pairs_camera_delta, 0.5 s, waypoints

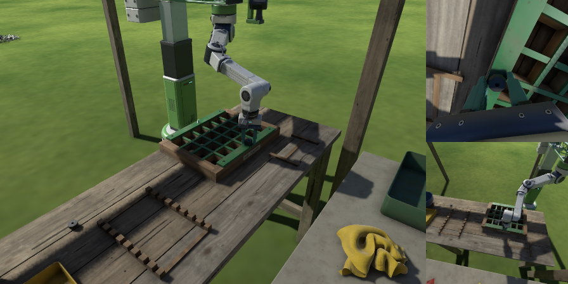R 161 -7 1261, 2 85 53, -99 -7 15, 39. Base. Camera 748, -2 -85 -53

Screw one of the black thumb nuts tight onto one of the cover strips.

position x=+0 y=+0 z=+1 rotation rx=-0.9 ry=-25.1 rz=-16.2 grip=-39 | base forward=+0 left=+0 turn_left=+0.0
